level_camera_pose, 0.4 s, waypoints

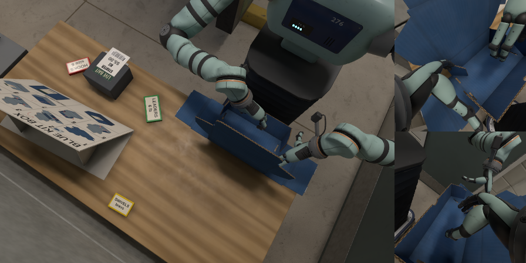R 203 775 292, 5 100 7, 79 0 -61, 58, tips 12 4 104, 18 75 106, 3 75 105. L 304 797 200, -11 89 44, 73 -24 64, 81, tips 13 31 89, 18 -110 89, 3 -110 91. Base. Camera 1732, 4 95 30, 100 -4 0
R551694323505600507579500439058t500500500i500500500m500500500 L576699300489589544573476564081t500500500i500500500m500500500 B500500500

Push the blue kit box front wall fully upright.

R563695338510598515580500440058 L576701300492588546572473564081t500500501i492506503m503498499
